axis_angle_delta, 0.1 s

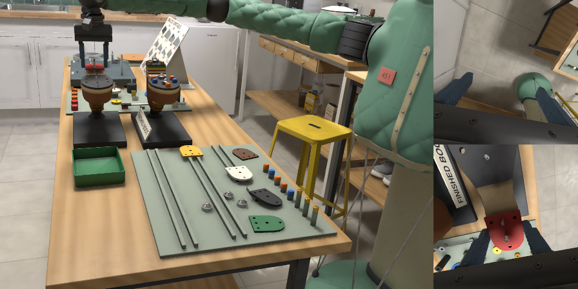R 873 -565 1000, 1 0 -100, 99 -16 1, 57. L 564 562 1157, 0 0 -100, 0 -100 0, 110. Base. Camera 1142 788 1306, -44 -81 -39, -89 45 7

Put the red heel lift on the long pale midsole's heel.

right position: 0.0 0.0 -1.0; rotation: -0.23 0.97 0.02 0.1; gripper: 6.7
left position: 0.0 0.0 0.0; rotation: -0.97 0.22 0.01 0.1
base: 0.0 0.0 0.0
